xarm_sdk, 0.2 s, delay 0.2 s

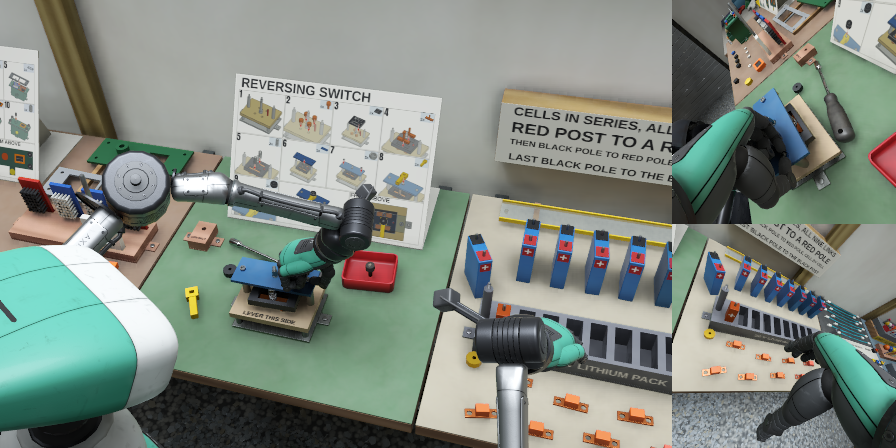R 535 -308 1069, 0 0 -100, 100 0 0, 96, tips 15 -12 123, 21 106 124, 4 106 125, -13 107 122, -28 104 102. L 526 122 945, 1 1 -100, 39 -92 0, 0, tips 18 -35 105, 19 -57 107, 7 -43 73, -10 -41 65, -21 -39 59. Base. Camera -41 -550 1926, 50 52 -69, 68 -73 -5
right.set_servo_cartesian([534.5, -308.1, 1069.0, -180.0, 0.0, 90.0])
right.set_gripper_position(850)
right.move_thumb(14.9, -12.0, 123.1)
right.move_index(21.1, 105.6, 124.2)
right.move_middle(3.9, 106.3, 125.3)
right.move_ring(-12.5, 106.7, 121.6)
right.move_little(-28.2, 104.4, 102.2)
left.set_servo_cartesian([526.1, 121.5, 944.7, -179.7, -0.7, 23.2])
left.set_gripper_position(2)
left.move_thumb(17.7, -34.6, 105.4)
left.move_index(18.7, -56.5, 106.5)
left.move_middle(6.6, -43.2, 73.4)
left.move_ring(-9.7, -40.6, 65.0)
left.move_little(-21.2, -39.1, 58.7)
base.move(0.0, 0.0, 0.0)

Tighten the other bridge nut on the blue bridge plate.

right.set_servo_cartesian([534.8, -308.5, 1068.7, -180.0, 0.0, 90.0])
left.set_servo_cartesian([528.4, 124.3, 947.5, -180.1, -0.1, 6.6])
left.set_gripper_position(0)
left.move_thumb(17.8, -40.0, 104.2)
left.move_index(19.6, -52.4, 104.6)
left.move_middle(6.6, -43.2, 69.3)
left.move_ring(-9.6, -40.6, 60.7)
left.move_little(-20.0, -39.1, 55.0)
